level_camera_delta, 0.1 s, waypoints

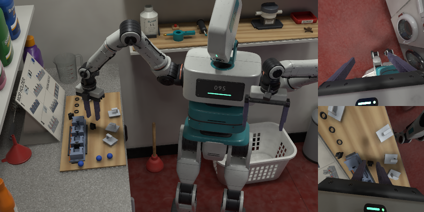R -328 1231 1533, 0 100 0, 90 0 -44, 40. L 394 1030 1220, 0 100 0, -98 0 19, 128. Base. Camera 1312, -1 61 79, 100 1 0

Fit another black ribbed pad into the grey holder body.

R501504500500499500500 L500500500 B500500500
